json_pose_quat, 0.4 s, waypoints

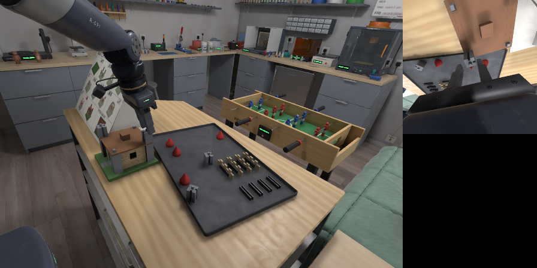R 465 244 135, 21 0 -98, -1 100 0, 35. Base. Camera 238 -267 429, 56 66 -50, 78 -62 6
{"arm": {"position": [0.465, 0.244, 0.135], "rotation": [0.105, -0.002, 0.995, 0.001], "gripper": 0.035}, "base": [0.000, 0.000, 0.000]}

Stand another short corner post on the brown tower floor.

{"arm": {"position": [0.528, 0.198, 0.139], "rotation": [0.066, 0.070, 0.995, -0.004]}}
